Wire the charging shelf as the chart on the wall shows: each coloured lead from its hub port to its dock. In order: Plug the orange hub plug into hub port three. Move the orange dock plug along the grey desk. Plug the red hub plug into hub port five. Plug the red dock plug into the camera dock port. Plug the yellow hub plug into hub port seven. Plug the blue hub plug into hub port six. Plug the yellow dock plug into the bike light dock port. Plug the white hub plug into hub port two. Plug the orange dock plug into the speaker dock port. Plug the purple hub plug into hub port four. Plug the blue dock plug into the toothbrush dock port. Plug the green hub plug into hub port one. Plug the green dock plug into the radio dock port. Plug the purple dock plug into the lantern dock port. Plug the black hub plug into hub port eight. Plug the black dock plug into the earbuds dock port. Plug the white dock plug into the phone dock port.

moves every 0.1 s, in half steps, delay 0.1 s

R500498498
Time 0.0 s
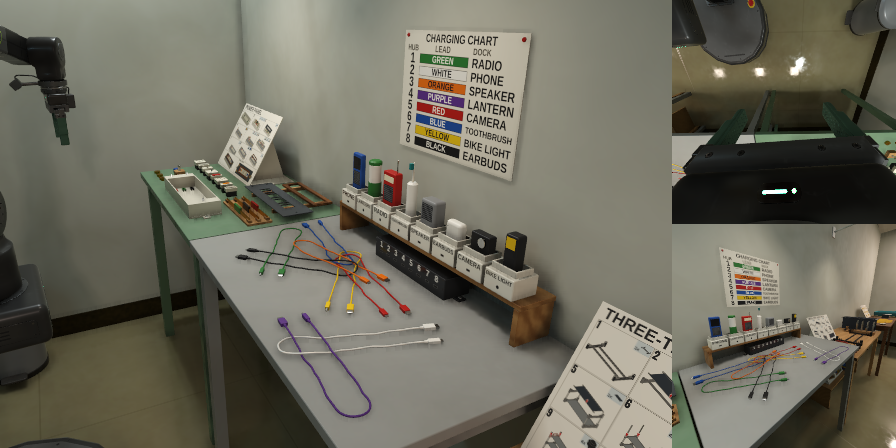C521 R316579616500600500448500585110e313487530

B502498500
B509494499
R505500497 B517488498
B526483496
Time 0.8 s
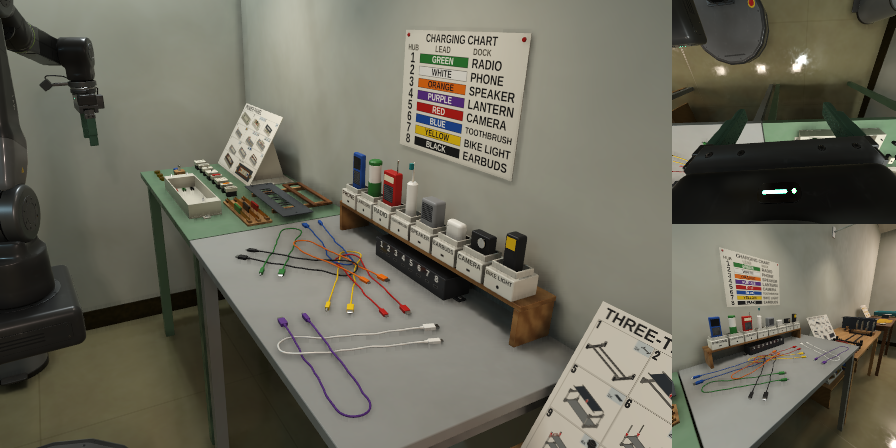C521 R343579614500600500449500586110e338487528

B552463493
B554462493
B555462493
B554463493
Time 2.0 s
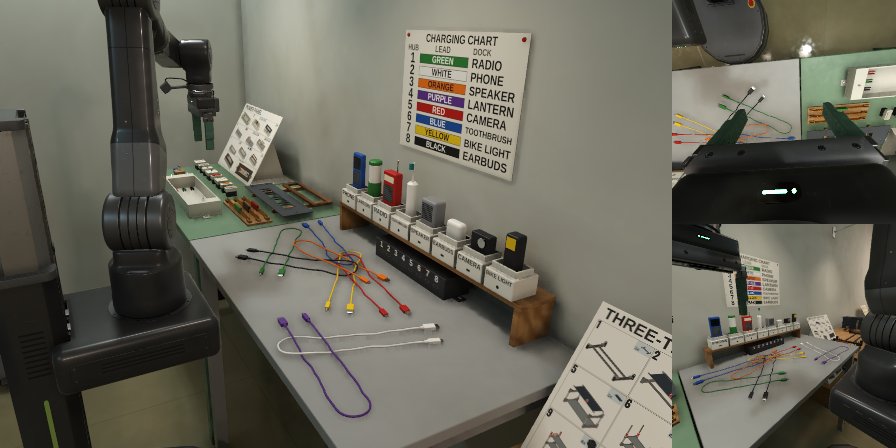C521 R417579607500600500454500589110e407487521

hold
hold
hold
hold
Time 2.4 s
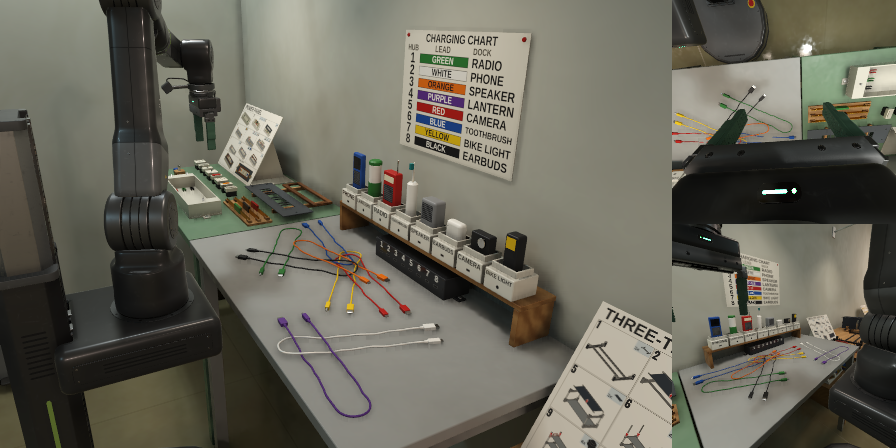C521 R417579607500600500454500589110e407487521

hold
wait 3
R500498498e501506496
Re501514494
Re502520492
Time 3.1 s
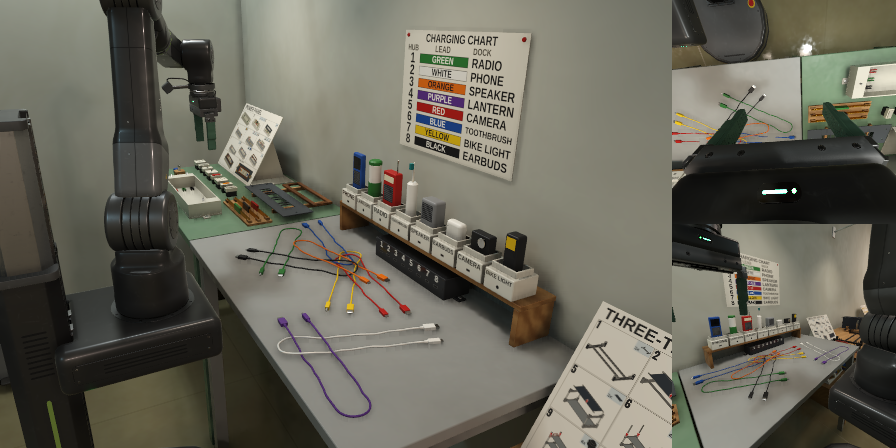C521 R417579607500600500454500589110e407489521

Re502522492
Re500526490
R503496496e500530490
Re500534490
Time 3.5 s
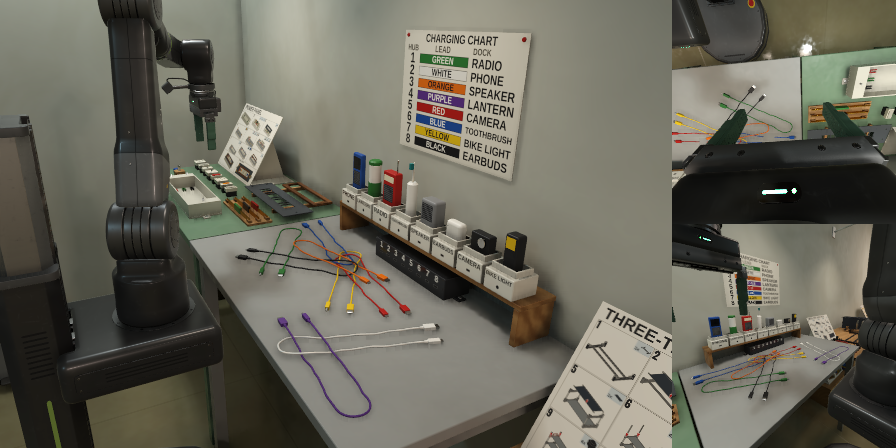C521 R417579607500600500454500589110e408495519

R500498498e500536490
Re500538492
Re500538492
Re501538494
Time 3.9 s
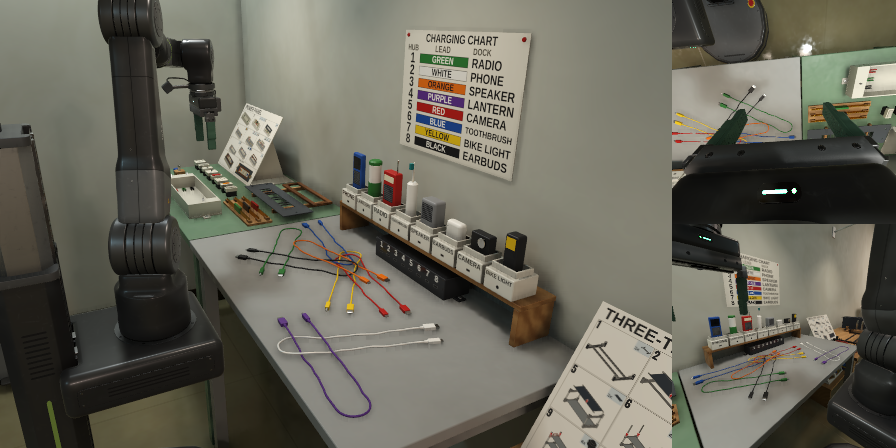C521 R417579607500600500454500589110e408503517

Re501538494
Re501538494
Re501538496
Re501538496
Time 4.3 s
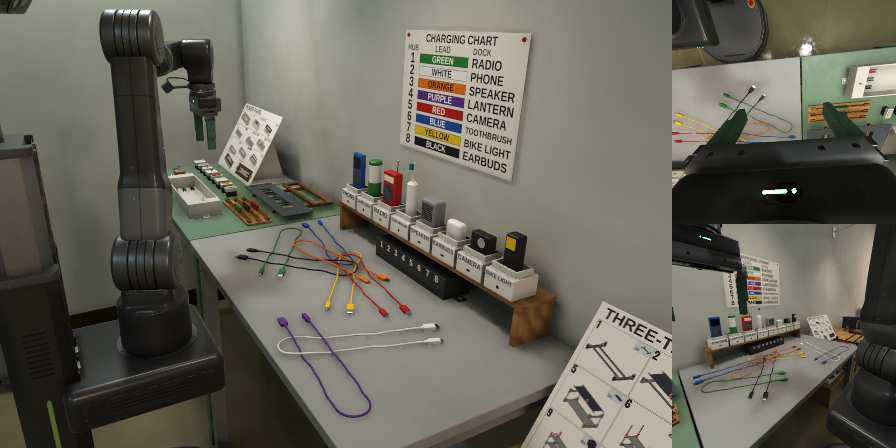C521 R417579607500600500454500589110e408511515

Re500540498
Re500534498
R500500498e500526500
R500502498e500518500
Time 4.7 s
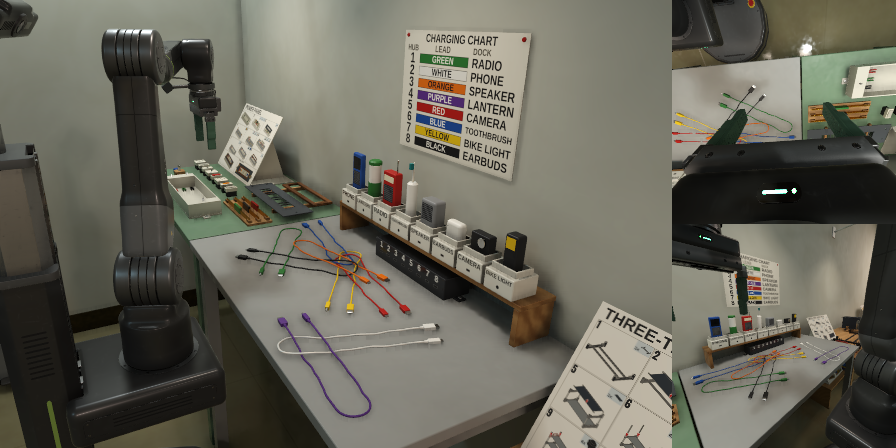C521 R417579607500600500454500589110e408518515

Re500512500
hold
hold
hold
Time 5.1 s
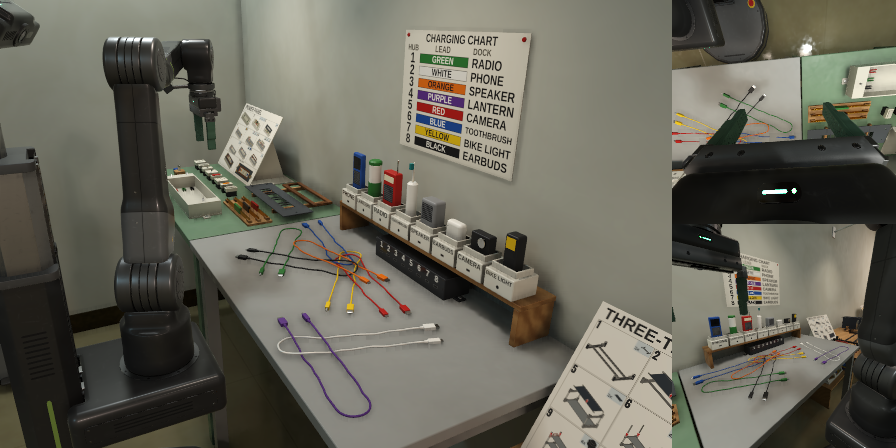C521 R417579607500600500454500589110e408520515

R526506485500500498460
R553512472503500495500
R578516461506500491500
R593520454506500489500
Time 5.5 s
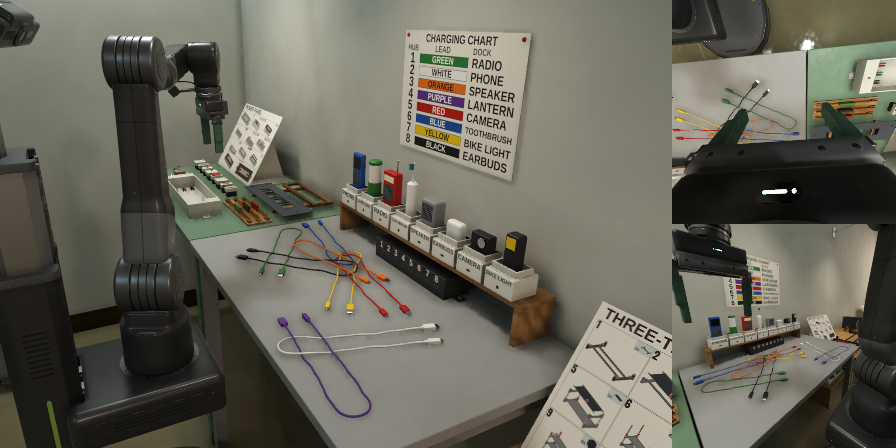C521 R427582602504600502454500589084e409519510

R598522451506500489500
R600522449507500487500
R600522449505500487500
R600522449505500487500
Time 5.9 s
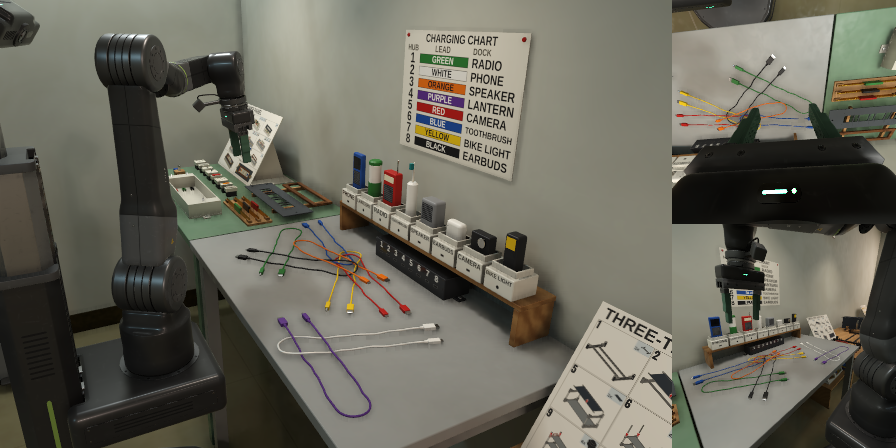C521 R449587592512599506454500589070e411518501

R600522451507500487500
R600522449507500487500
R600522449505500487500
R600522451505500487500
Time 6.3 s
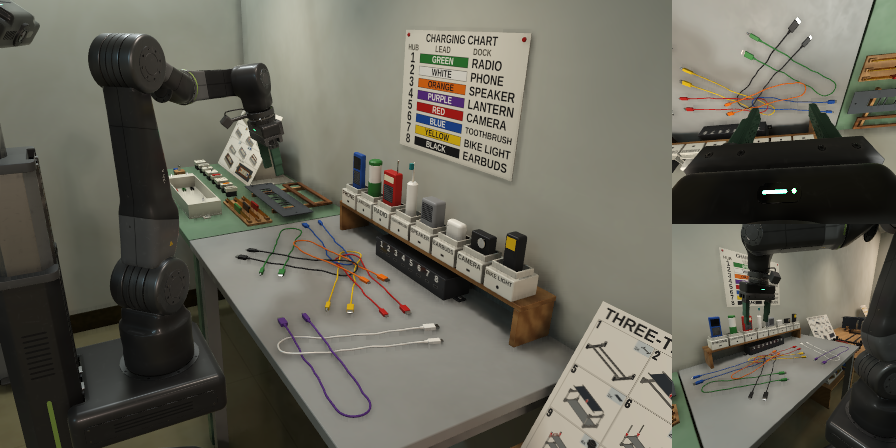C521 R470592581520597511454500589070e410518497

R600522451507500487500
R598522449507500487500
R598520451505500487500
R600522451505502487500
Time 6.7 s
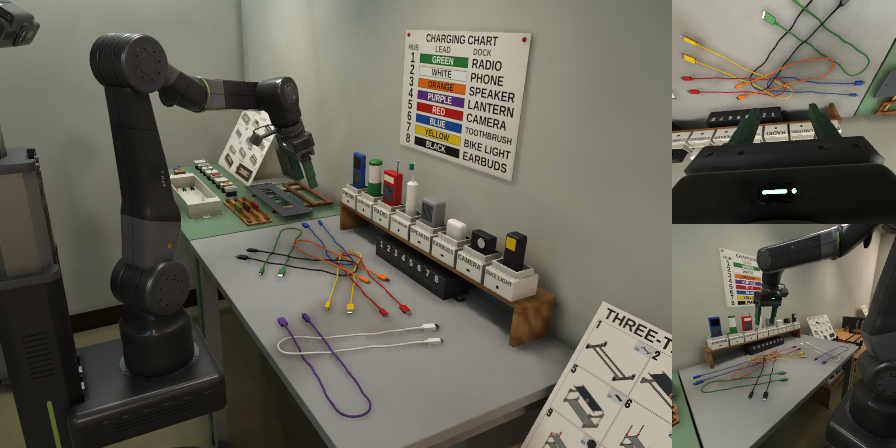C521 R492597570529595516453500588070e412518498

R600522451507502487500
R600522451507500487500
R598520453505500487500
R591518454505500487500
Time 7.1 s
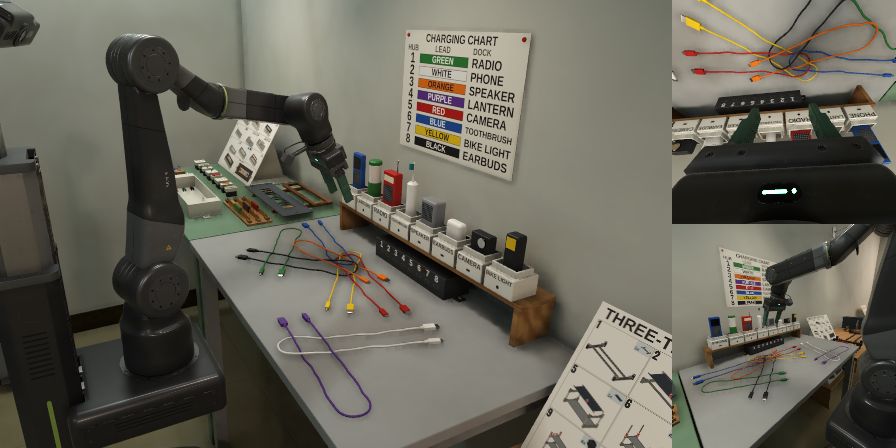C521 R514601560537591520454499589070e418519502

R569514465504500491500
R543508478501500494500
R520502492501500496500
R509500498
